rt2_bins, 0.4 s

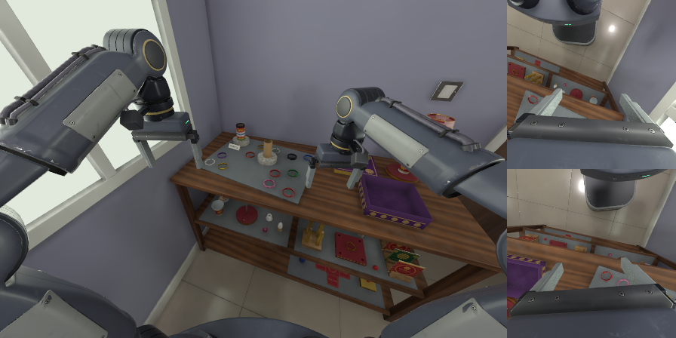R 424 -206 261, 0 0 -100, 0 100 0, 110. L 390 210 351, 0 0 -100, 0 100 0, 110. Base. Camera 55 3 598, 79 3 -62, 3 -100 0

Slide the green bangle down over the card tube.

0 129 128 128 128 128 128 0 129 128 128 128 128 128 0 187 136 123
